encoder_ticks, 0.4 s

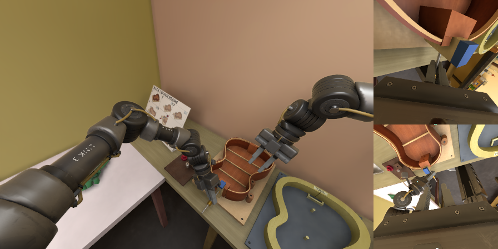R joints 106 41 -101 109 -66 30 -152, 465 -183 1122, -21 39 -90, -70 -70 -14, 28. L joints 86 2 -121 82 -37 30 -40, 415 -57 914, -46 -40 -80, -46 -66 59, 5. Torso joints 832. Base. Camera 135 12 1540, 77 12 -63, 15 -99 0
3249,2512,897,3292,1296,2391,316,28,3023,2069,671,2984,1633,2394,1592,5,832,0,0,2048

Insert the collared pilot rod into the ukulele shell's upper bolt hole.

3249,2511,898,3293,1296,2391,317,28,3023,2054,670,2952,1630,2414,1587,0,832,0,0,2048
